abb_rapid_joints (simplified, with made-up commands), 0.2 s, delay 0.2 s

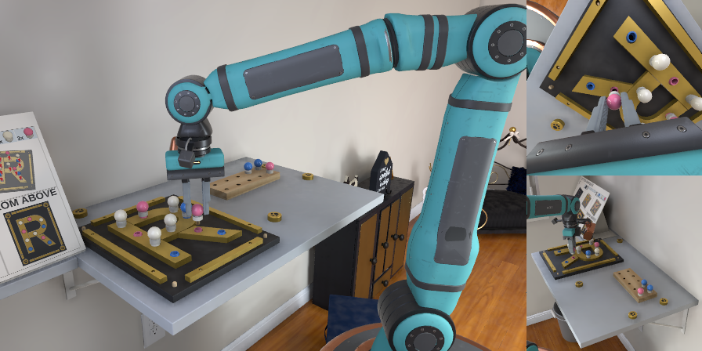R joints -30 -11 117 0 74 75, 471 239 79, 0 0 -100, 71 71 0, 24. Camera -68 849 437, 50 -80 -33, -85 -53 1
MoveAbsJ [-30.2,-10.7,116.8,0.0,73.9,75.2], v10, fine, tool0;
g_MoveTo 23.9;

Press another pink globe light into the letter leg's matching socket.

MoveAbsJ [-30.1,-10.4,117.9,0.0,72.6,75.1], v40, fine, tool0;
g_MoveTo 0.0;
